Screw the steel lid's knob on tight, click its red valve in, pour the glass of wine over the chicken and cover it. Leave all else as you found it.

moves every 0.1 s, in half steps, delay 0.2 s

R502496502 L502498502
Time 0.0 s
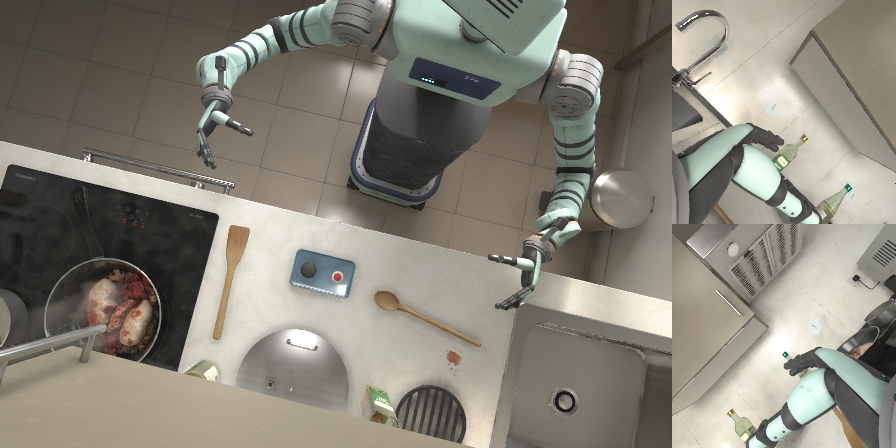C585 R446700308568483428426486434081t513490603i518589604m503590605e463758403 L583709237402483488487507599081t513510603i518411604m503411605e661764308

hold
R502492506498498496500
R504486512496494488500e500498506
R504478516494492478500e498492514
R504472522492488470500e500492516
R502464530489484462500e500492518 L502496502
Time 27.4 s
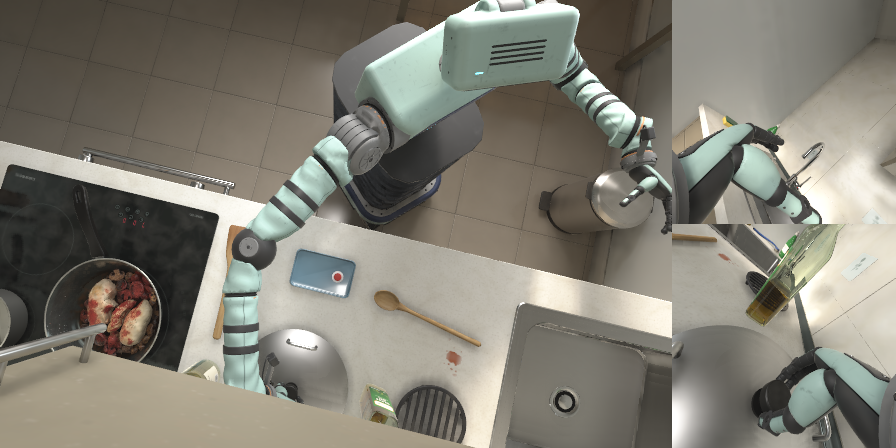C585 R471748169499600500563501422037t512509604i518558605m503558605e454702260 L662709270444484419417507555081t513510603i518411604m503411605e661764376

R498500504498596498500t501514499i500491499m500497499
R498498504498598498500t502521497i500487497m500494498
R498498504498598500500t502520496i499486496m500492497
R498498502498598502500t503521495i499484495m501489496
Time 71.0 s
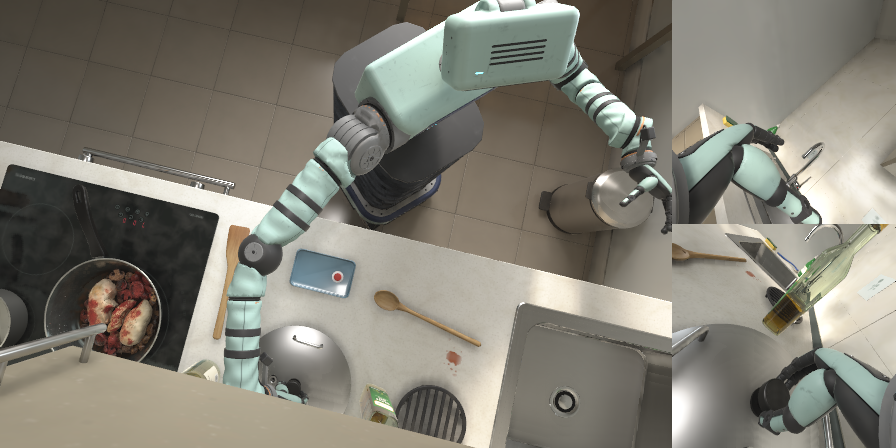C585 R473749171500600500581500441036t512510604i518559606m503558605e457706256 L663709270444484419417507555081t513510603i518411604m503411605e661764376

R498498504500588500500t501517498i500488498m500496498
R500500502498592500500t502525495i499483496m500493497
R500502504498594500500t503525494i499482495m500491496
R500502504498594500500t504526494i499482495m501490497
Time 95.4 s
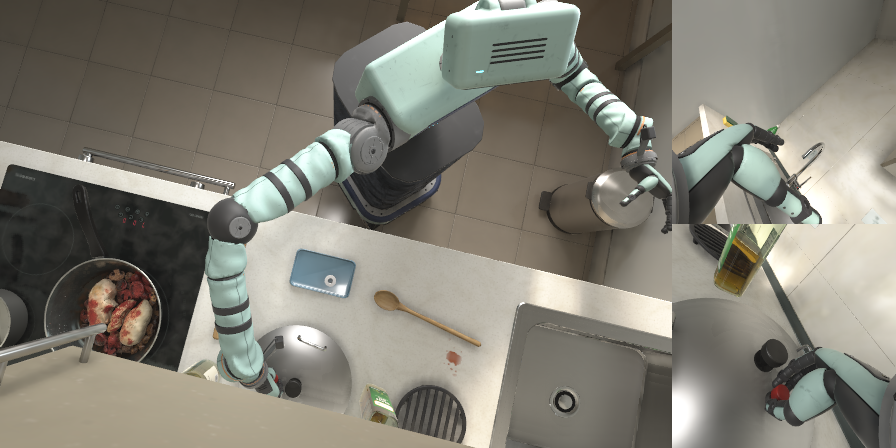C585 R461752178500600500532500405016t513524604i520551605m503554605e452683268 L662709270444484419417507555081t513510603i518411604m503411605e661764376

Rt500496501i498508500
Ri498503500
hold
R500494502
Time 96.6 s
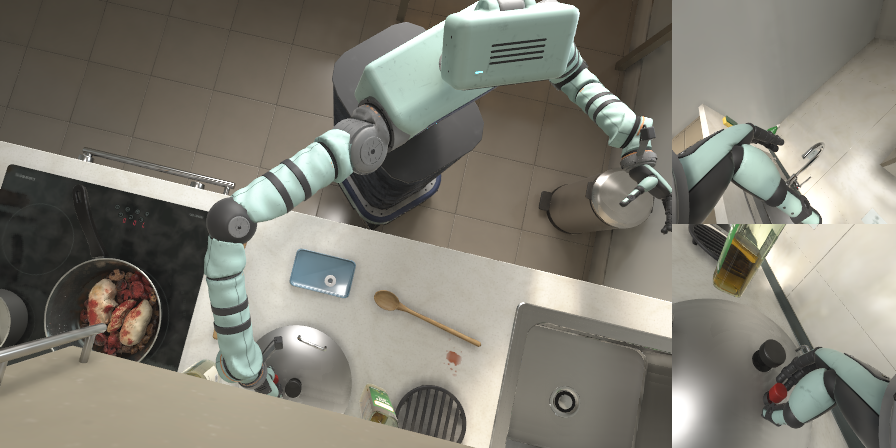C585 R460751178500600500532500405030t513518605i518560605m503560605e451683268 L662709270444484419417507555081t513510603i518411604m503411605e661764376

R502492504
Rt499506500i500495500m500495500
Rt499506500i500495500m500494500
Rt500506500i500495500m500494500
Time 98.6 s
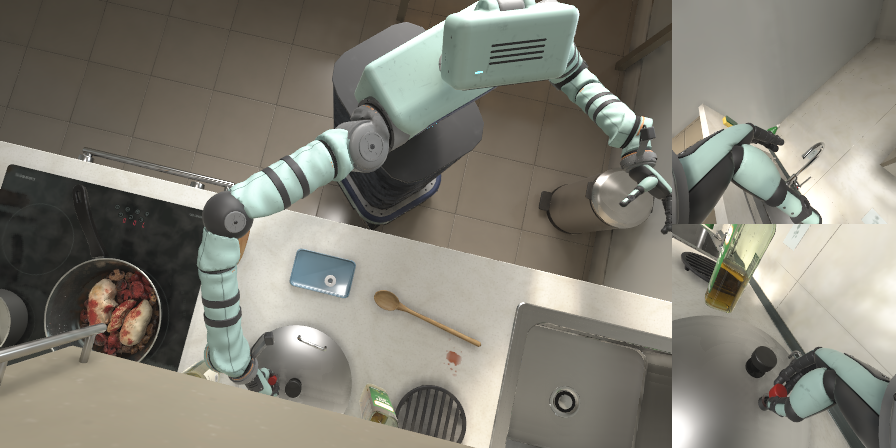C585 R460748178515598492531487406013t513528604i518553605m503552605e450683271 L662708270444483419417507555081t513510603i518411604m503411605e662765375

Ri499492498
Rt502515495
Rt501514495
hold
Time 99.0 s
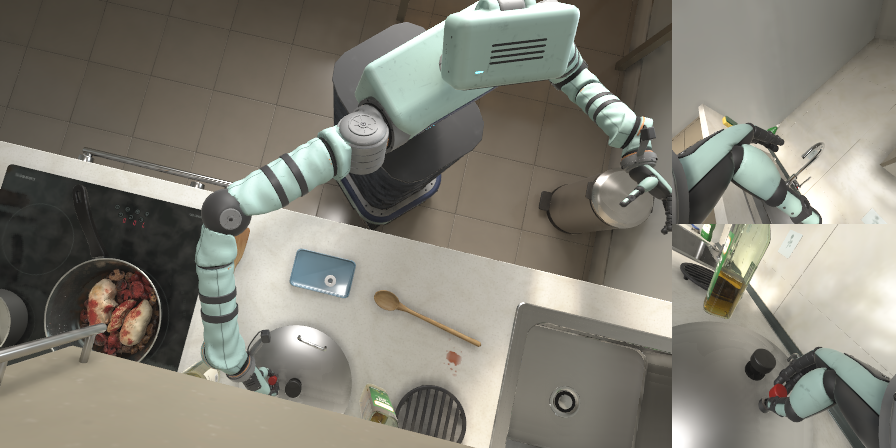C585 R459748179519598490531484406013t513528604i518553605m503553605e448685272 L662709271444484419417507555081t513510603i518411604m503411605e661764376

Ri499491497
hold
hold
hold
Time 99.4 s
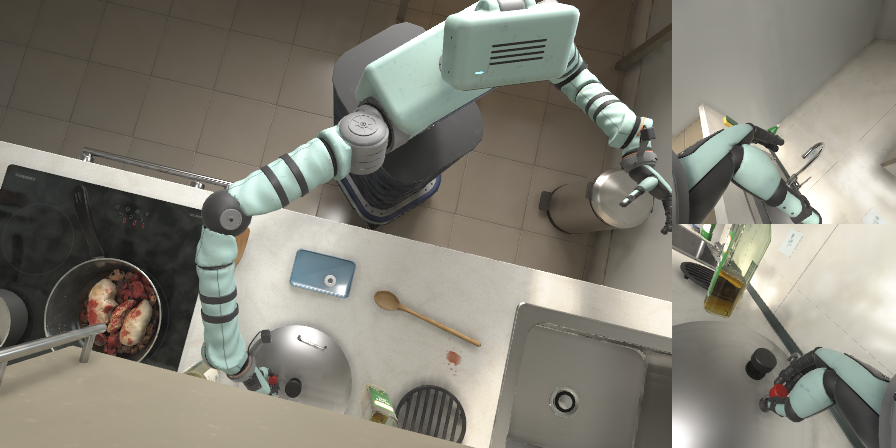C585 R460748178519598490531484406013t513528604i518553605m503553605e448685272 L662709270444484419417507555081t513510603i518411604m503411605e661764376

hold
hold
hold
R500498504500512500500
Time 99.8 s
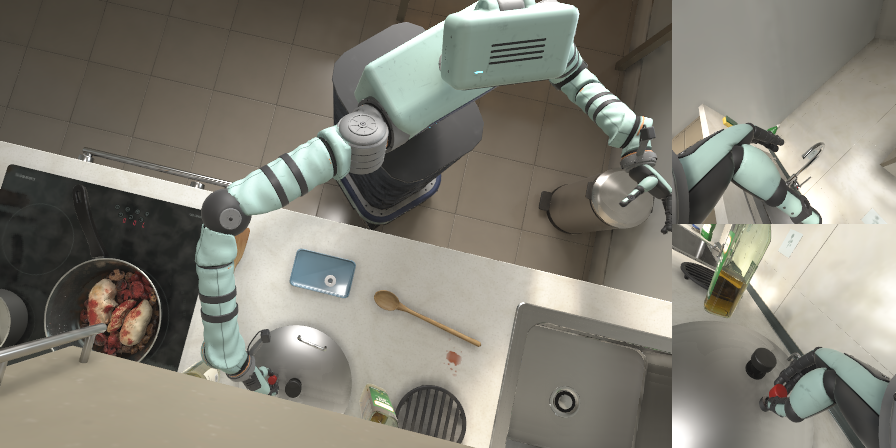C585 R460748178519598490531484406013t513528604i518553605m503552605e448685272 L662709270444484419417507555081t513510603i518411604m503411605e661764376

R500498504500524500500
R502494504500530500500
R504494504500536500500t502515495
R502494502498538500500
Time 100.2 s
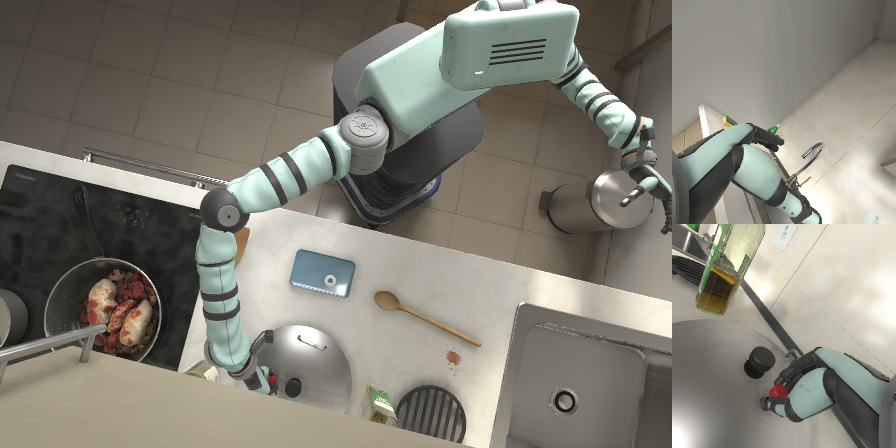C585 R460749178518598488519485403013t512528604i518553605m503552605e447685275 L662709270444484419417507555081t513510603i518411604m503411605e661764376

R502494502498536500500t502517494i499490497m501494498
R504496502500536500500t502519493i499488496
R504496502500536500500t502517494i500490497
R502494502498536500500t502519493i500488496m500493497
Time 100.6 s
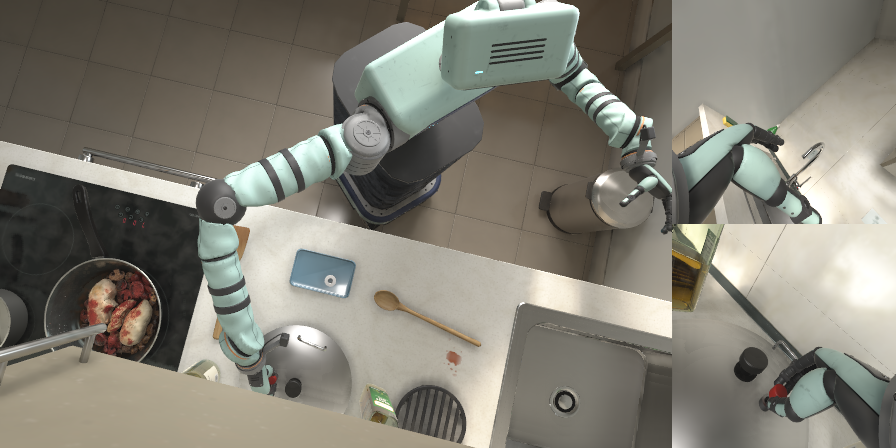C585 R460748178514598483491485402013t513528604i517553605m503553605e447682277 L662709270444484419417507555081t513510603i518411604m503411605e661764376

R500494502498534500500t502517494i500490496m500494497
R500496502498528500500t502515495i499491497m500494498
R502496502500520500500t502514495i499492497m500495498
R502494502500510500500
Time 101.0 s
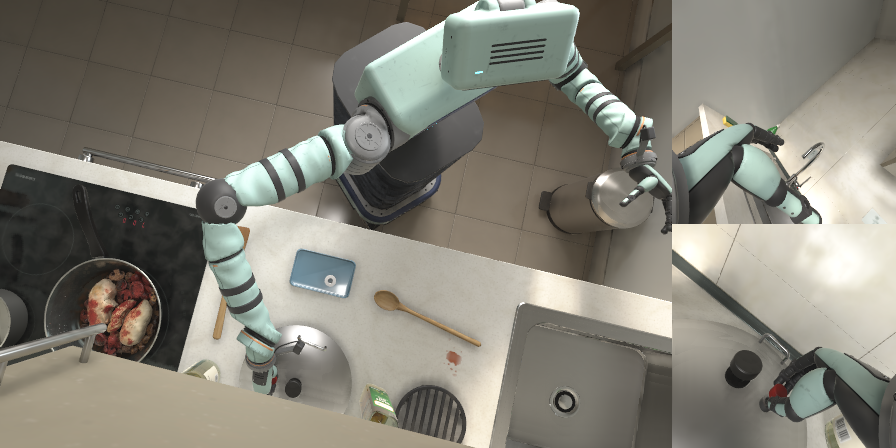C585 R460748178510597480466484407012t513528604i518553605m503552605e447682276 L662709270444484419417507555081t513510603i518411604m503411605e661764376

R500496502
hold
hold
hold
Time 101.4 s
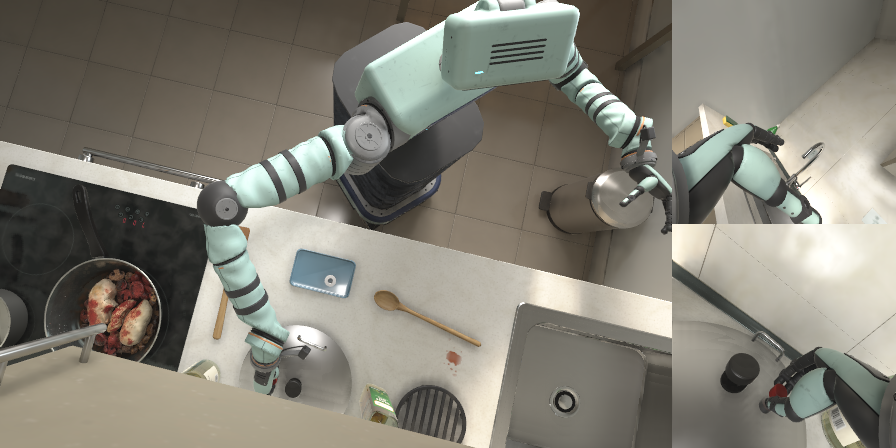C585 R460748178508597479460484410013t513528604i518553605m503552605e447682276 L662709270444484419417507555081t513510603i518411604m503411605e661764376

R500500504
R500504504
R500506504
R500506502
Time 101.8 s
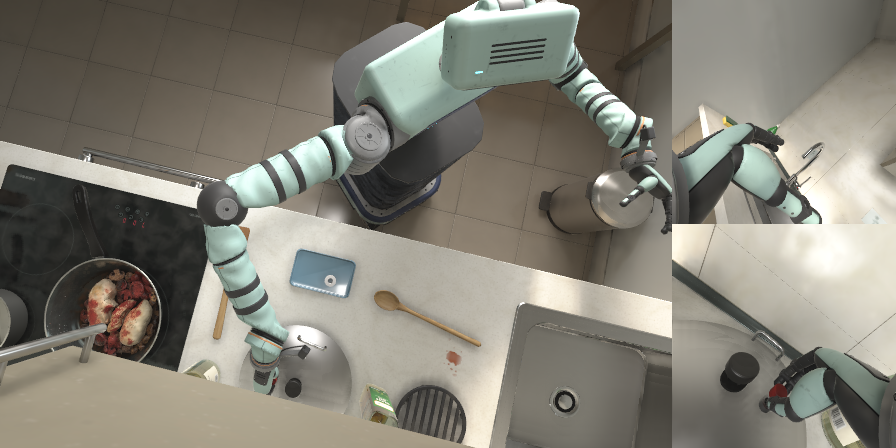C585 R460749178508597479460484410013t513528604i518553605m503552605e447682275 L662709270444484419417507555081t513510603i518411604m503411605e661764376

R500504502
R500502502
R500502502t501516494i499490497
Rt501518494i499489497m501494498
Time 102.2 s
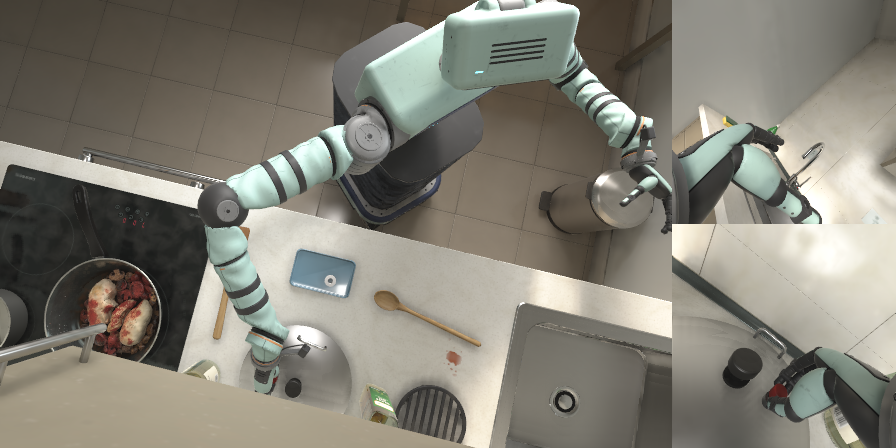C585 R460750178508597479460484410013t513528604i518553605m503552605e448682275 L663709270444483419417507555081t513510603i518411604m503411605e661764376

Rt501519493i499488496
hold
Ri499487496
R500504500m500493497
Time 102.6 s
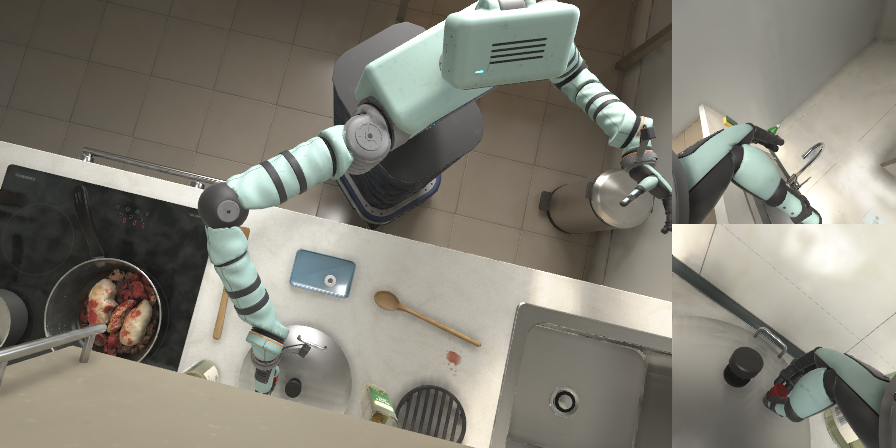C585 R460751178508597479460484410012t513528604i518553605m503552605e448682275 L663709270444483419417507555081t513510603i518411604m503411605e661764376

R500508500
R498510500
R496512500
R496516500
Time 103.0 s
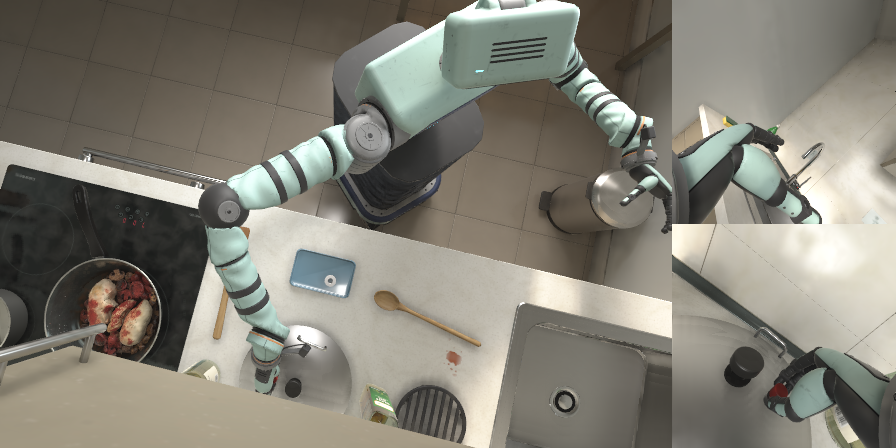C585 R460751178508597479460484410012t513528604i518553605m503552605e448682274 L663709271444483419417507555081t513510603i518411604m503411605e661764376

R496516500
hold
R496514498
hold
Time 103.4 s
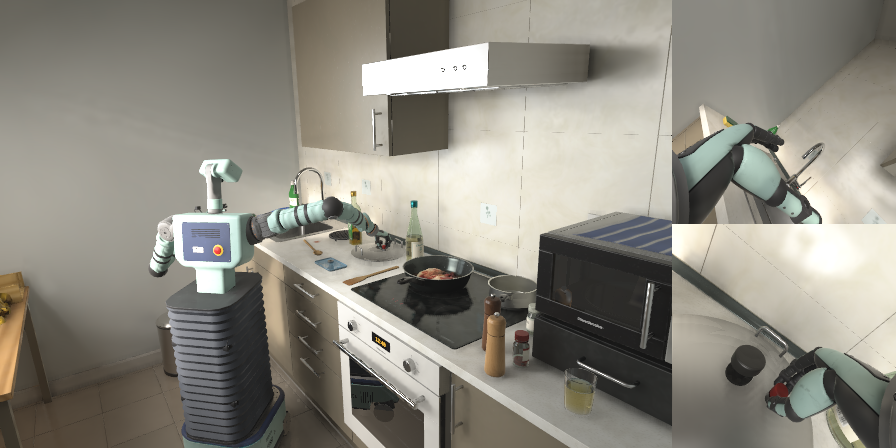C516 R547686786509597521591483537012t513528604i518553605m503552605e489616710 L338642862597483519521507402081t513510603i518411604m503411605e266698785

hold
R503504497
R501500496
R500496497
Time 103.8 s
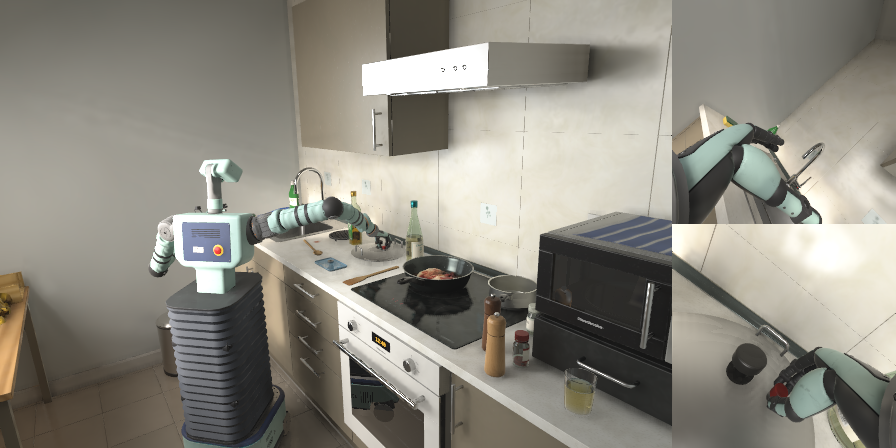C516 R547686786509597521592484537012t513528604i518553605m503552604e489616710 L338642862597483519521507402081t513510603i518411604m503411605e266698785

R500494497
R500494497500502500500
hold
Rt501513496i499491497m501496499
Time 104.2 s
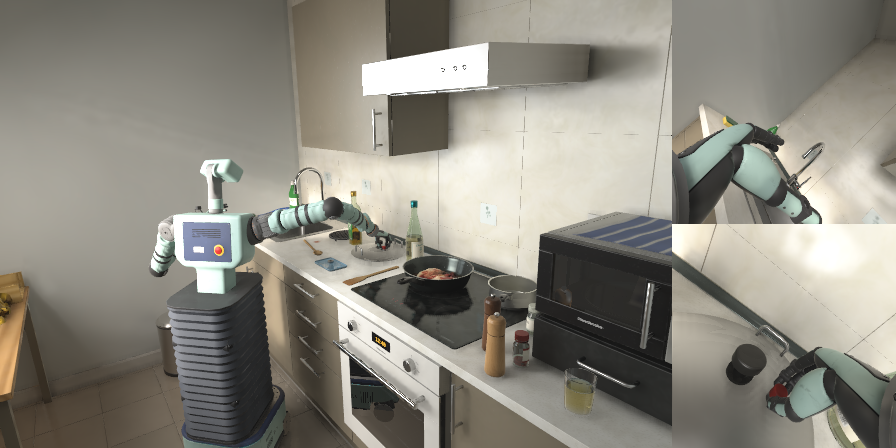C516 R548686786509597521592484537012t513528604i518553605m503552605e489615709 L339642862597484519521507402081t513510603i518411604m503411605e266698785

hold
Rt501510497i499493498m501497499
Rt500504499i500498499m500499499
Rt500500499i500501500m499500500
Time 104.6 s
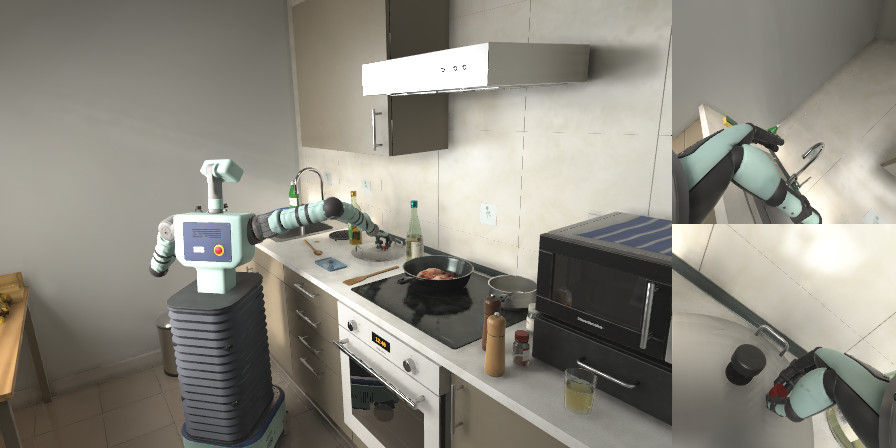C516 R548686786509598520592484536013t512528604i518553605m503553605e489615709 L339642862597484519521507402081t513510603i518411604m503411605e266698785

R497496497t500499500i500501500m499501500
R497498497t500499500i500501500m500502500
R499496499t500498500i500502500m500503500
R499492499t500494500i500505500m500505500
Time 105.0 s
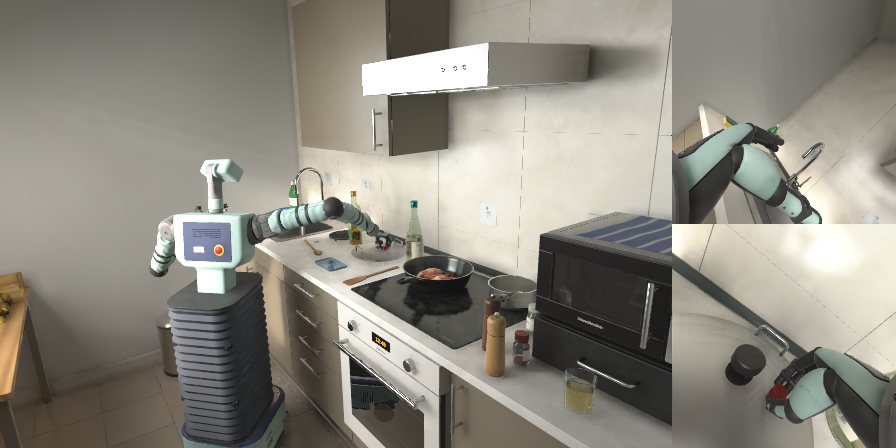C516 R548686786509597521592484536016t512526604i518555605m502554605e489615709 L339642862597484519521507402081t513510603i518411604m503411605e266698785

R499476499t500488500i500511500m500510500
R497460500t500484500i500515500m501515500
R497446506496496501500t500482500i500517500m501517500
R501438513490492501500t500485500i500513500m501514500
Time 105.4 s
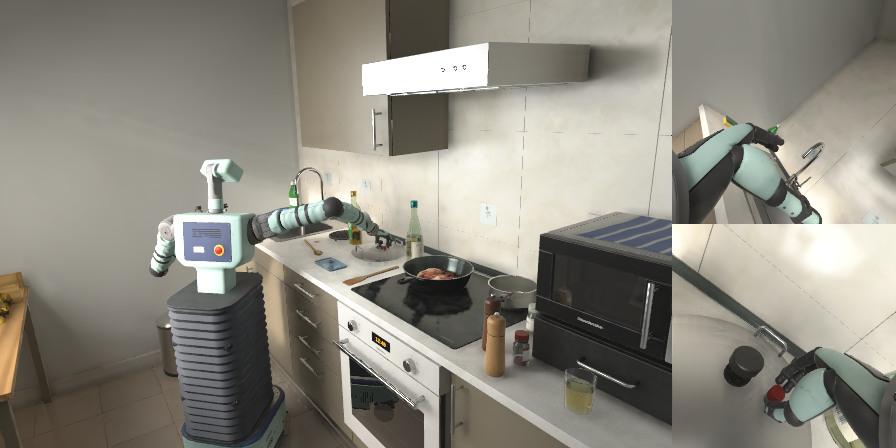C516 R548683786509597521592484536032t512518605i518563606m503562605e489615708 L339642862597484519521507402081t513510603i518411604m503411605e266698785

R506446523484488504500
R507456533479484507500
R507466533480486506500
R504472524484488504500
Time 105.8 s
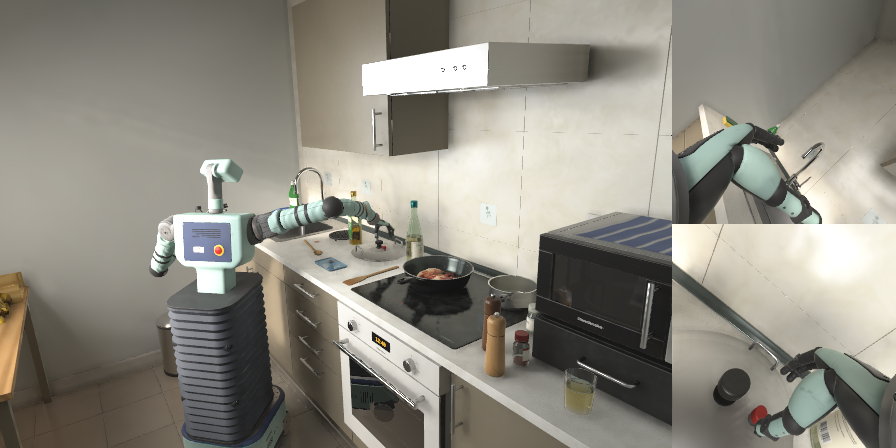C516 R549671790505599512589490544064t512501605i518578606m504578605e490614712 L339642862597483519521507402081t513510603i518411604m503411605e266698785

R501478516490492504500
R500484511493494501500
R499490504
hold
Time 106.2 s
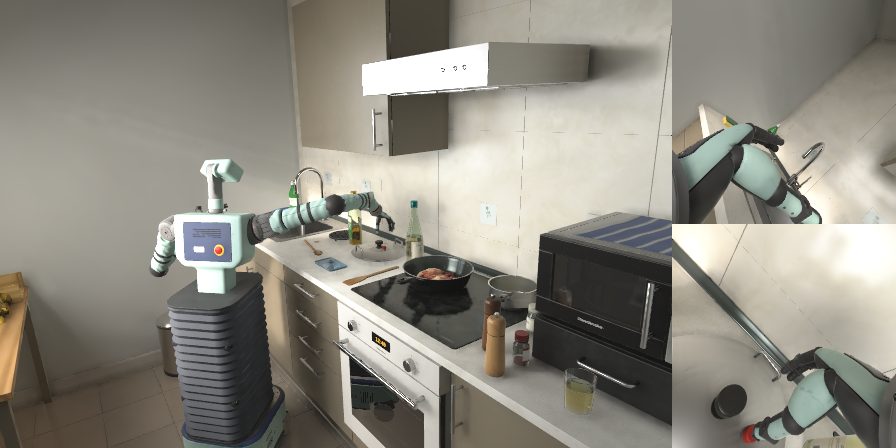C516 R550667795500600501585499552066t512500605i518579606m504578605e491614719 L339642862597484519521507402081t513510603i518411604m503411605e266698785

R499496499500500500500
hold
hold
hold
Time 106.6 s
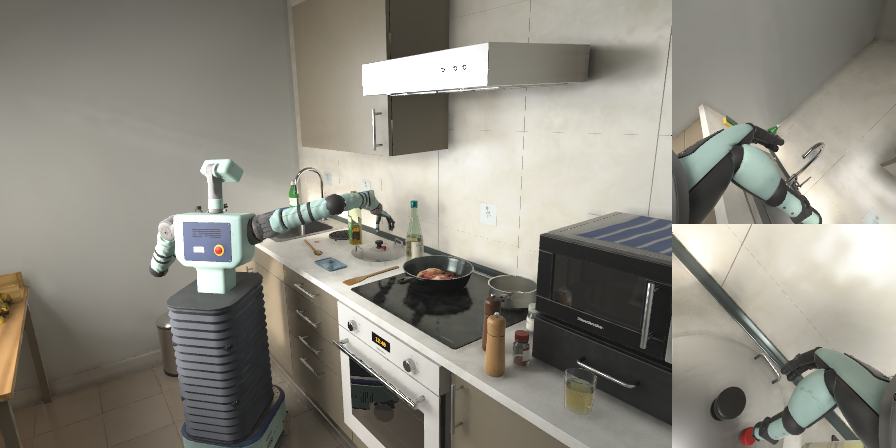C516 R550666795500600500585500553066t512500605i518579606m504578605e491614720 L339642862597484519521507402081t513510603i518411604m503411605e266698785

hold
R497496497
R499496496
hold
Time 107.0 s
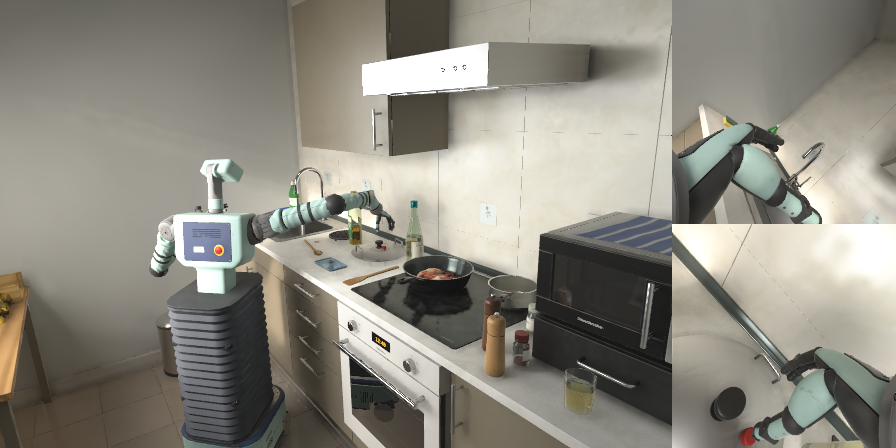C516 R550666795500600500585500553066t512500605i518579606m504578605e491614720 L339642862597484519521507402081t513510603i518411604m503411605e266698785

hold
hold
hold
hold
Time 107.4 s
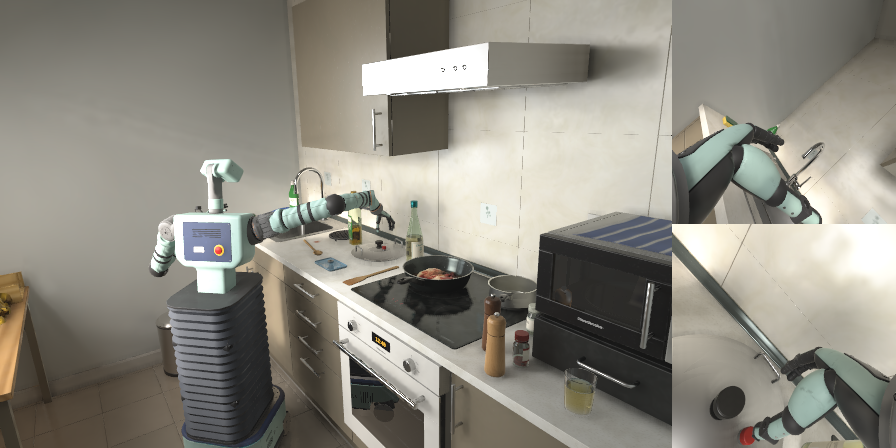C516 R550666795500600500585500553066t512500605i518579606m504578605e491614720 L339642862597484519521507402081t513510603i518411604m503411605e266698785

hold
hold
Re503506500
hold
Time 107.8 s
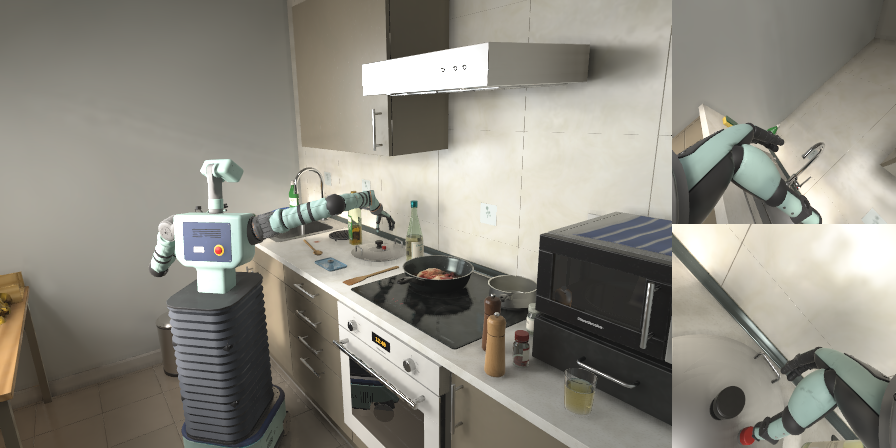C516 R550666795500600500585500553066t512500605i518579606m504578605e491614720 L339642862597484519521507402081t513510603i518411604m503411605e266698785

Re503504503
R497494500e503502503
Re503504500
Re504508501
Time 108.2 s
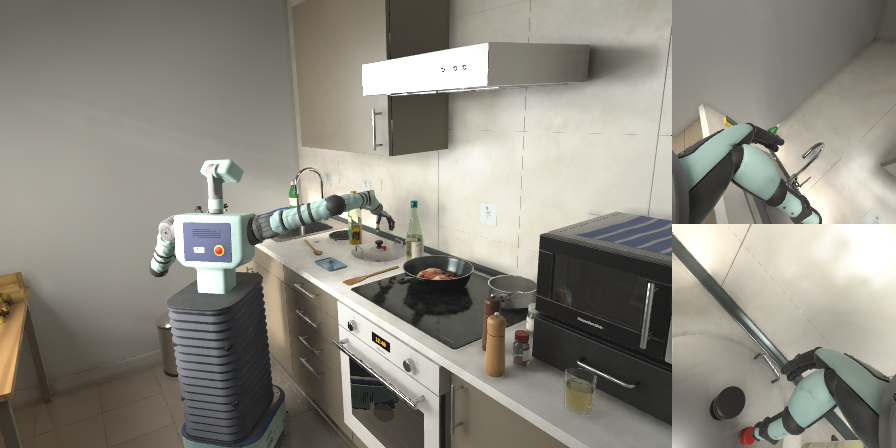C516 R550666795500600500585500553066t512500605i518579606m504578605e491615719 L339642862597484519521507402081t513510603i518411604m503411605e266698785

Re507520501
Re506524497
Re506524497
R499496499e506528497
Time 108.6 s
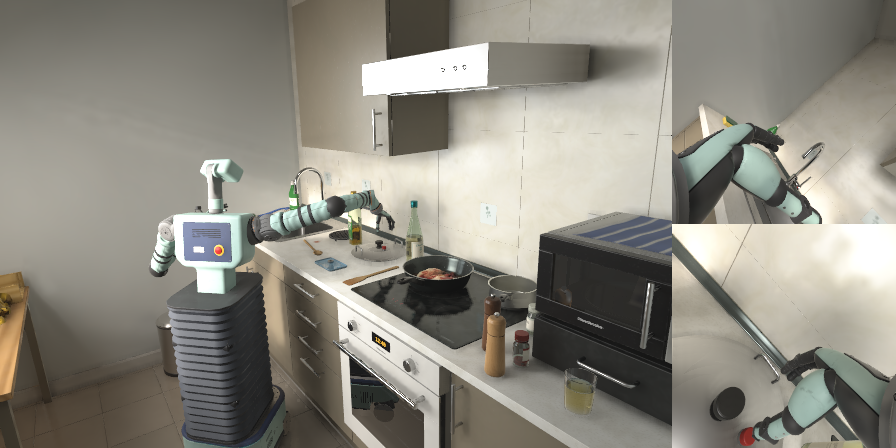C516 R550666795500600500585500553066t512500605i518579606m504578605e492618719 L339642862597484519521507402081t513510603i518411604m503411605e266698785

Re507540496
Re511552500
Re510570499
Re510582504
